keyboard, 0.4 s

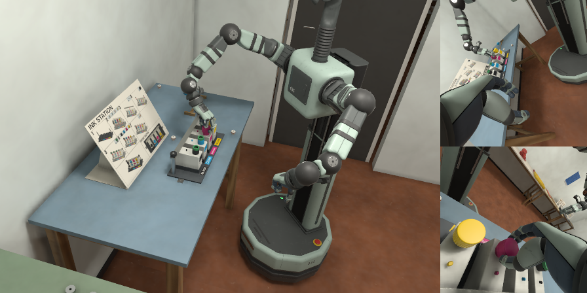R 2 920 1379, 0 100 0, 79 0 -61, 30, tips 12 18 104, 20 61 105, 5 61 105, -9 34 53. L 267 854 905, 0 100 0, 41 0 -91, 39, tips 13 -14 105, 20 -65 105, 5 -65 105, -8 -34 56. Base. Camera 1864, 4 59 80, 100 -7 0

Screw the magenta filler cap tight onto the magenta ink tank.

R> e43 x15 thumb -1 -4 2 index 0 1 1 middle 0 1 1 ring 0 0 -3 L> x1
